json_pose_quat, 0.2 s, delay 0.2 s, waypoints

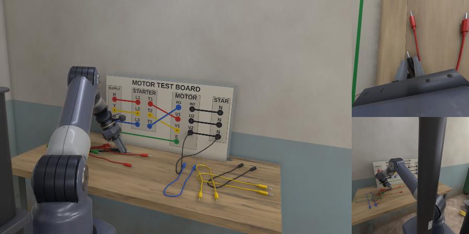R 639 151 16, 14 -48 -87, -96 -29 0, 19. Base. Camera -459 -458 503, 92 30 -25, 32 -94 5
{"arm": {"position": [0.639, 0.151, 0.016], "rotation": [0.155, 0.777, -0.574, 0.208], "gripper": 0.019}, "base": [0.000, 0.000, 0.000]}

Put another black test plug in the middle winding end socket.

{"arm": {"position": [0.638, 0.155, 0.016], "rotation": [0.154, 0.777, -0.574, 0.207]}, "base": [0.001, 0.000, 0.000]}
